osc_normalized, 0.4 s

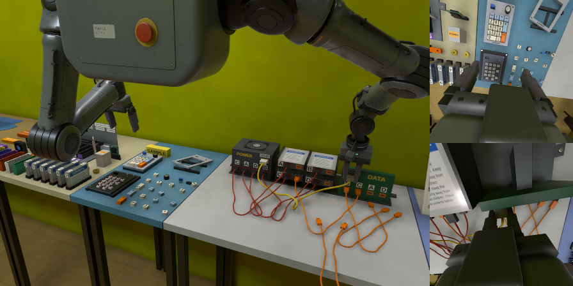R 494 -447 93, 13 0 -99, 0 -100 0, 25. L 304 350 223, 26 0 -97, 0 -100 0, 94. Base. Camera -579 -400 593, 85 37 -36, 40 -92 1

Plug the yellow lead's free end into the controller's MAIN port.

[0.152, 0.002, 0.037, 0.002, -0.057, 0.007, 1.00, 0.000, 0.000, 0.000, 0.000, 0.000, 0.000, -1.00, -0.002, 0.000, -0.002]
